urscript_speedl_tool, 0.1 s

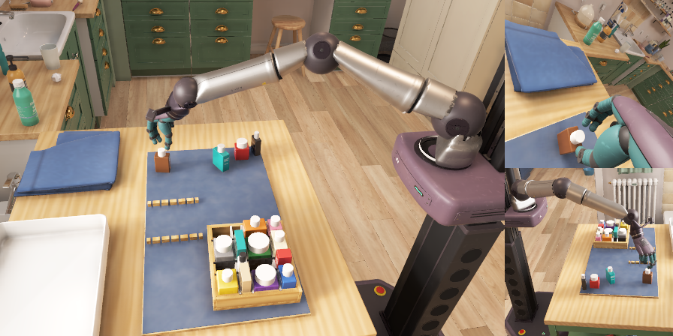R -227 749 1036, 1 100 -1, -74 1 67, 31, tips 15 24 124, 24 69 125, 6 70 125, -10 40 66, -21 39 59. Base. Camera 872, 4 63 78, 100 -6 0

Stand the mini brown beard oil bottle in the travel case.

speedl(in_tool([0.000, 0.000, 0.000, 0.00, 0.00, 0.00]), a=5)
rq_move(173)
set_thumb([0.000, 0.000, 0.000])
set_index([0.000, 0.000, 0.000])
set_middle([0.000, 0.000, 0.000])
set_ring([0.000, 0.000, 0.000])
set_little([0.000, 0.000, 0.000])
set_base([0.000, 0.000, 0.00])
